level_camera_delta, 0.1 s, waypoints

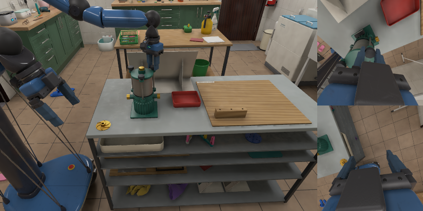R -281 354 458, 43 90 -5, -11 0 -99, 94. L -32 425 912, 0 100 -1, 80 0 -61, 30. Base. Camera 682, -1 59 80, 100 1 0

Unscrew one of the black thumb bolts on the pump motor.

R500500499 L501500499500396500470 B500500500
